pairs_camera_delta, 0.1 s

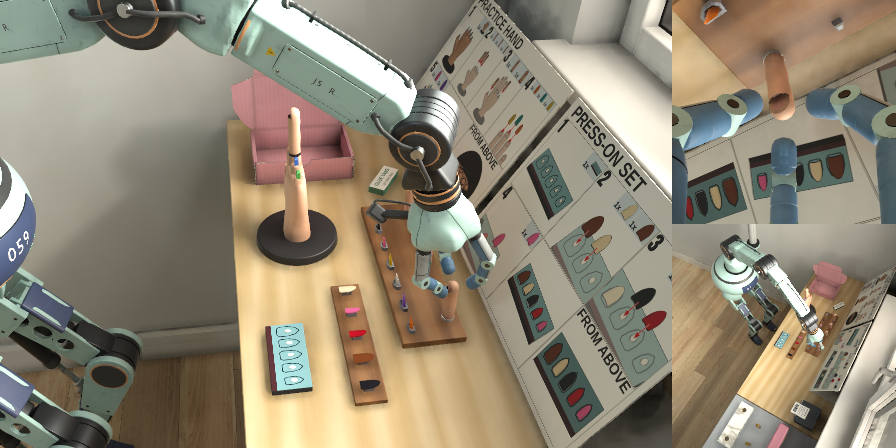R 163 75 963, 24 73 64, 75 -56 35, 33, tips 0 -24 147, 21 12 147, -21 12 146. Camera 747, 2 -78 -62

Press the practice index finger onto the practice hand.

position x=+0 y=+12 z=+10 rotation rx=+0.0 ry=+0.1 rz=-0.1 grip=+1 thumb thumb_x=+0 thumb_y=+0 thumb_z=+0 index index_x=+1 index_y=+0 index_z=+0 middle middle_x=+0 middle_y=+0 middle_z=+0
